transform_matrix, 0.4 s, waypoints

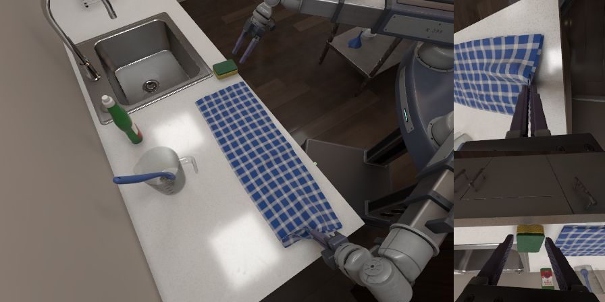R 760 -116 968, 42 41 -81, -63 78 7, 60. L 387 522 945, 23 -36 -91, -61 67 -42, 3. Camera 604 637 1623, 13 -42 -90, -97 -25 -2
right matrix: -0.659 -0.627 0.416 0.760 -0.476 0.776 0.414 -0.116 -0.582 0.075 -0.810 0.968; gripper: 0.060
left matrix: -0.761 -0.607 0.231 0.387 -0.646 0.674 -0.357 0.522 0.060 -0.421 -0.905 0.945; gripper: 0.003

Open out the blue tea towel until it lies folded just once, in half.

left matrix: -0.760 -0.612 0.218 0.381 -0.647 0.682 -0.340 0.530 0.059 -0.400 -0.915 0.943
